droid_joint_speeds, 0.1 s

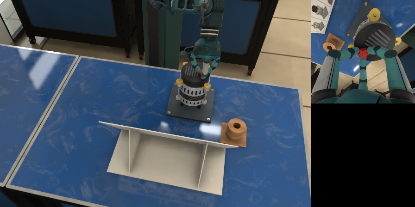R joints -98 41 71 -27 -84 -138, 55 557 212, -1 -1 -100, -63 -78 1, 24, tips 0 -20 151, 18 10 151, -18 10 151. Torso joints 774. Base. Camera 614 1115 981, -33 -53 -78, -84 54 -1

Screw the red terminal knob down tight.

[-0.09, 0.56, -1.16, -0.60, -0.78, 2.03, 0.94, 0.000, 0.000, 0.000, 0.000, 0.000, 0.000, 0.000, 0.000, 0.000, 0.000, 0.000, 0.000, 0.00]
